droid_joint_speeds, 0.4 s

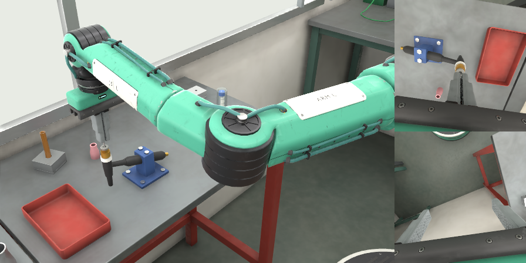R joints 113 16 -91 84 -69 97 -110, 578 2 310, 0 0 -100, 0 100 0, 110. L joints 72 89 -61 78 87 -100 -1, 453 746 172, 0 0 -100, -19 98 0, 2. Torso joints 577. Camera -323 984 698, 71 -44 -55, -54 -84 -2

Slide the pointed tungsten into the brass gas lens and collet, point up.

[0.00, 0.00, 0.00, 0.00, 0.00, 0.00, 0.00, 0.00, -0.04, 0.00, -0.03, 0.00, 0.02, 0.06, 0.00, 1.00, 0.000]
